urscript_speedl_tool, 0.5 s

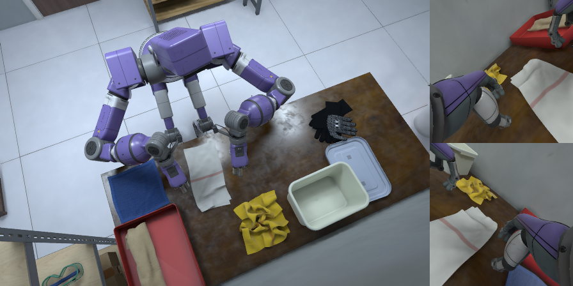R -138 1113 254, 1 100 -2, 48 -3 -87, 49, tips 15 15 124, 24 79 125, 7 79 125, -10 40 66. L 80 1114 322, 1 100 -3, -16 3 99, 49, tips 14 -15 124, 24 -79 125, 6 -79 125, -10 -40 66. Base. Camera 1200, 0 94 35, 100 0 0

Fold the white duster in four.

speedl(in_tool([0.086, 0.003, 0.062, 0.00, 0.00, -0.02]), a=5) # right
rq_move(133) # right
set_thumb([0.000, 0.003, 0.000]) # right
set_index([0.000, -0.002, 0.000]) # right
set_middle([0.000, -0.003, 0.000]) # right
set_ring([0.000, 0.000, 0.001]) # right
speedl(in_tool([0.107, 0.003, 0.060, 0.00, 0.00, 0.00]), a=5) # left
rq_move(149) # left
set_thumb([0.002, -0.010, -0.001]) # left
set_index([0.000, 0.005, 0.000]) # left
set_middle([0.000, 0.006, -0.001]) # left
set_ring([0.000, 0.000, 0.000]) # left
set_base([0.000, 0.000, 0.000])
